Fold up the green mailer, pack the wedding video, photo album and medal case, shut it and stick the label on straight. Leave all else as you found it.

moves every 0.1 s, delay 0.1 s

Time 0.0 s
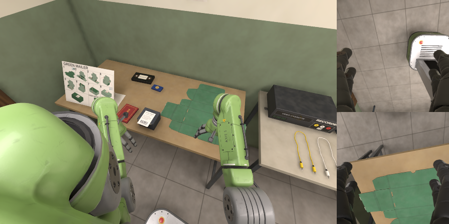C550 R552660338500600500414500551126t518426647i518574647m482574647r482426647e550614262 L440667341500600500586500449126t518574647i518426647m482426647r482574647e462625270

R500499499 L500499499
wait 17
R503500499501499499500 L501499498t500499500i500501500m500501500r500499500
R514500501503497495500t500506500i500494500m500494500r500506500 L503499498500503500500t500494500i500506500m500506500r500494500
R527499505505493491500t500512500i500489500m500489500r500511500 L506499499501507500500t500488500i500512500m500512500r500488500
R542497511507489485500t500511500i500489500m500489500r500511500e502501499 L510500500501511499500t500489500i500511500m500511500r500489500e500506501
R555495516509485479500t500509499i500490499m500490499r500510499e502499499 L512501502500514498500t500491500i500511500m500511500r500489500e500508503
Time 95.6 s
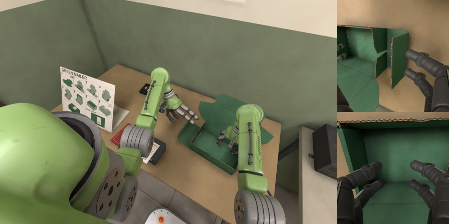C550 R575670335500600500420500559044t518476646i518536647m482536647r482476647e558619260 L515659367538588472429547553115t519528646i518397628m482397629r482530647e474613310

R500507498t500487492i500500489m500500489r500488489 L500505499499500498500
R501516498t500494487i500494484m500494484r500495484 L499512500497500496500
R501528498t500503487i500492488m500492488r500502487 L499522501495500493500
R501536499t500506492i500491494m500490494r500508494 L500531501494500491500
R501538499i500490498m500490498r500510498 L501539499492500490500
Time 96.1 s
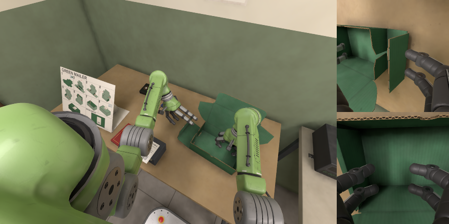C550 R575678335500600500420500559047t518468634i518531632m482531632r482469632e558622260 L515664368543584468433554551114t519527646i518397628m482397628r482530647e473615313

R501534499t500503498i500494499m500494499r500506499 L503543497492500489500
R501527498t500505500i500495500m500495500r500505500 L504540495494499490500
R501519498t500506500 L504532494496499492500
R501513498t500504500i500499500m500499500r500501500 L509520491497499495500
R500511498t500505498i500494497m500494497r500506497 L514509488498499497500e504508496
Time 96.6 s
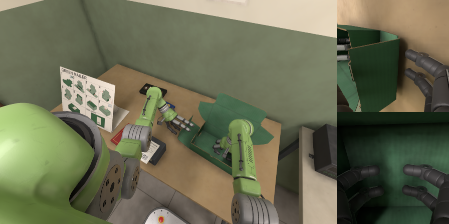C550 R576695334500600500420500559030t518476631i518522631m482522631r482478631e558627259 L517685366557570457444572542114t519527646i518397628m482397629r482530647e471622318

R500506499t500502500i500499500m500499500r500501500 L517498486500500499500e506509489
R500505498t500501499i500496499m500496499r500504499 L518490485501500501500
Rt500503499i500494498m500494498r500506498 L516482487502500502500
Rt500504499 L514478490502500503500t500497498
Rt500502501i500498500m500498500r500502500 L514481490502500503500t499496497
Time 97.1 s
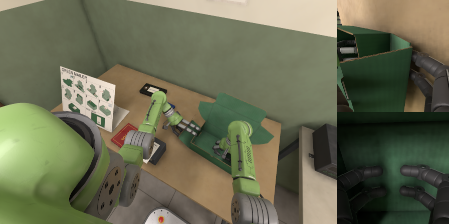C550 R576697335500600500420500559021t518480628i518517628m482517628r482483628e559627260 L526683360558569457445572541114t519527646i518397628m482397629r482530647e473625313

Ri500502502m500502502r500498502 L517488488501500502500t499496497
Ri500503502m500504502r500496502 L516494488501500501500
Rt500499502i500504502m500504502r500496502 L514498489501500501500
R499503498t500498502i500504502m500504502r500496502 L509500493
Ri500504502m500504502r500496502
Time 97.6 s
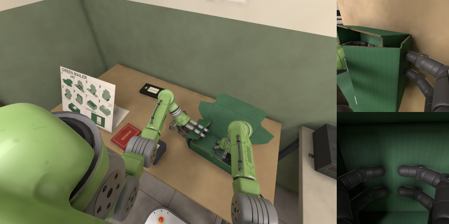C550 R576697335500600500420500559017t518482628i518515628m482515628r482485628e559627260 L533678355555573459442568544112t518524643i518397628m482397629r482530647e476626307

L501500498
Rt500498502 L500500498500500500500
Ri500503502m500503502
Rm500503502r500497502 Lt500499499i500504504m500502502r500493500
Ri500503502 Lt501502501i500515511m500509507r500488499
Lt501503502i500516512m500516512r500485497
